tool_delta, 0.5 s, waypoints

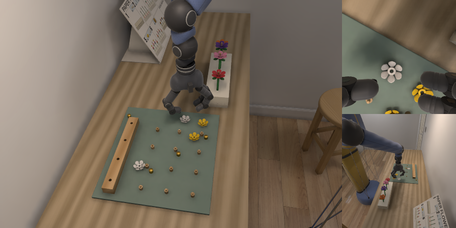R 17 753 765, 2 100 0, 97 -2 26, 48, tips 0 -36 158, 15 35 160, -15 35 160. Base. Camera 817, -4 71 70, 100 6 0

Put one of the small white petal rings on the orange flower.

R501486525501500500501t500500500i500500500m500500500 B500500500
